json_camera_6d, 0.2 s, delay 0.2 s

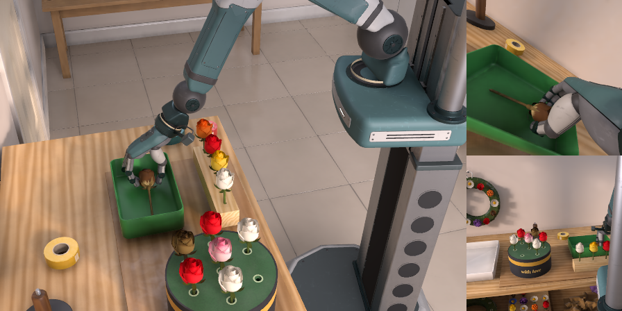R -209 59 1397, 1 86 51, -100 6 -8, 36, tips 15 19 124, 21 70 125, 4 70 125. Camera 947, 1 -79 -62
{"arm": {"position": [-0.209, 0.059, 1.397], "rotation": [0.099, 0.512, -0.854, -0.995, 0.058, -0.080], "gripper": 0.036, "thumb": [0.015, 0.019, 0.124], "index": [0.021, 0.070, 0.125], "middle": [0.004, 0.070, 0.125]}}

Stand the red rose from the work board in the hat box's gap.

{"arm": {"position": [-0.209, 0.059, 1.397], "rotation": [0.099, 0.511, -0.854, -0.995, 0.058, -0.081], "gripper": 0.051, "thumb": [0.015, 0.014, 0.125], "index": [0.021, 0.079, 0.126], "middle": [0.004, 0.080, 0.125]}}
